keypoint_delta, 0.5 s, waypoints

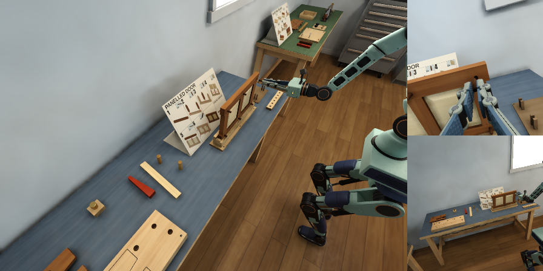R 345 592 921, -81 16 56, 57 -1 82, 9. Base. Camera 835, 1 74 67, 100 -1 0

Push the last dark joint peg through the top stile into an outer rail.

R485499514504507504499508496 B500500500
